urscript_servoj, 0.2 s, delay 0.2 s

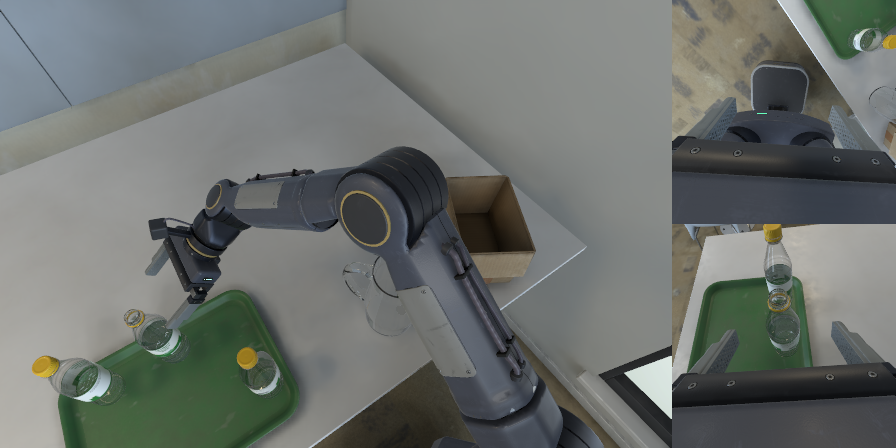R joints 28 44 0 72 44 50 -105, 643 -340 221, 55 56 -62, 71 -70 0, 110. L joints -47 24 -3 76 -13 94 45, 377 -8 463, 0 0 -100, 0 -100 0, 110. Torso joints 541. Camera 267 -151 838, 14 -54 -83, -98 -22 -3
servoj([0.4886, 0.7702, 0.0070, 1.2509, 0.7743, 0.8669, -1.8305]) # right
rq_move(0) # right
servoj([-0.8233, 0.4192, -0.0585, 1.3311, -0.2247, 1.6365, 0.7804]) # left
rq_move(0) # left
set_torso([0.541])

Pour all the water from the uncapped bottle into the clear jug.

servoj([0.4865, 0.7849, 0.0105, 1.2461, 0.7767, 0.8570, -1.8337]) # right
rq_move(19) # right
